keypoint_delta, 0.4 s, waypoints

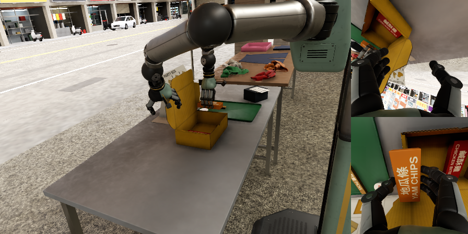R 145 480 1284, 0 100 -1, -46 -1 -89, 50, tips 0 -38 145, 23 30 147, 0 30 147, -23 30 146. L -81 374 1001, 7 81 58, -94 25 -23, 90, tips 0 55 145, 23 -53 147, 0 -53 147, -23 -53 147. Base. Camera 614, -4 39 92, 100 9 0

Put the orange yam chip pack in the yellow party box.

R454519420495501486508501513t500508499i500495498m500495499r500495499 L500500500496501498504499500t500500500i500500500m500500500r500500500 B500500500
